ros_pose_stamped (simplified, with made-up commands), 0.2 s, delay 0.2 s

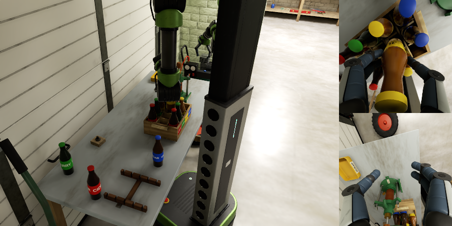R 446 -580 243, 0 0 -100, -97 -24 0, 68, tips 0 -43 145, 12 42 147, -12 42 147. L 281 -41 211, 0 1 -100, -27 -96 -1, 46, tips 0 31 145, 12 -33 146, -12 -32 146. Base. Camera -654 1039 1040, 54 -62 -56, -74 -67 2
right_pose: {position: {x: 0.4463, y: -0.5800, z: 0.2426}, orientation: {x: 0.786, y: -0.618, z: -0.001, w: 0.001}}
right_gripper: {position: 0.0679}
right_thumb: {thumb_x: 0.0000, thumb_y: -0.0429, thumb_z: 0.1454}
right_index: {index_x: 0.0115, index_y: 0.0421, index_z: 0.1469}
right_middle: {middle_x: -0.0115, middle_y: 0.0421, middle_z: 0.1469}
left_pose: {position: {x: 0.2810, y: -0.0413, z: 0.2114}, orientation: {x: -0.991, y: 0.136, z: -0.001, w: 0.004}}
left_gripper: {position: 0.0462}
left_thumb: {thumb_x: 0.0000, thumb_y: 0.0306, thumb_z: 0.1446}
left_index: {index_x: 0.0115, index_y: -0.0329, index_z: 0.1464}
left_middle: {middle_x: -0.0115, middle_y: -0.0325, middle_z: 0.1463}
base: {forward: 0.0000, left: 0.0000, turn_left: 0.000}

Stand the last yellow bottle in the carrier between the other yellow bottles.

right_pose: {position: {x: 0.4464, y: -0.5799, z: 0.2427}, orientation: {x: 0.786, y: -0.618, z: -0.001, w: 0.001}}
right_gripper: {position: 0.0680}
right_thumb: {thumb_x: 0.0000, thumb_y: -0.0432, thumb_z: 0.1454}
right_index: {index_x: 0.0115, index_y: 0.0425, index_z: 0.1469}
right_middle: {middle_x: -0.0115, middle_y: 0.0425, middle_z: 0.1469}
left_pose: {position: {x: 0.2816, y: -0.0425, z: 0.1744}, orientation: {x: -0.991, y: 0.132, z: -0.004, w: 0.006}}
left_gripper: {position: 0.0316}
left_thumb: {thumb_x: 0.0000, thumb_y: 0.0055, thumb_z: 0.1366}
left_index: {index_x: 0.0115, index_y: -0.0107, index_z: 0.1405}
left_middle: {middle_x: -0.0115, middle_y: -0.0103, middle_z: 0.1405}
base: {forward: 0.0002, left: 0.0000, turn_left: 0.000}
